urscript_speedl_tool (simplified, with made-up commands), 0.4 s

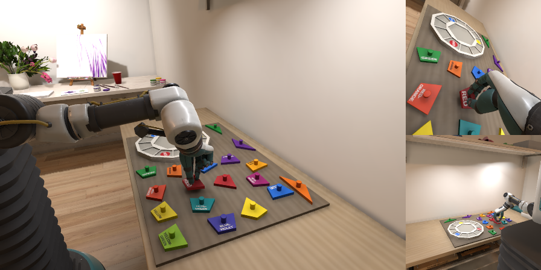R -40 359 545, 0 100 0, 22 0 98, 6, tips 15 36 125, 23 57 125, 6 57 125, -10 40 66, -21 39 59. Base. Camera 407, -1 39 92, 100 3 0

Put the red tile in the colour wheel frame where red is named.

speedl(in_tool([0.016, 0.004, -0.081, 0.00, 0.00, 1.22]), a=5)
rq_move(250)
set_thumb([0.000, 0.000, 0.000])
set_index([0.000, 0.000, 0.000])
set_middle([0.000, 0.000, 0.000])
set_ring([0.000, 0.000, 0.000])
set_little([0.000, 0.000, 0.000])
set_base([0.000, 0.000, 0.000])
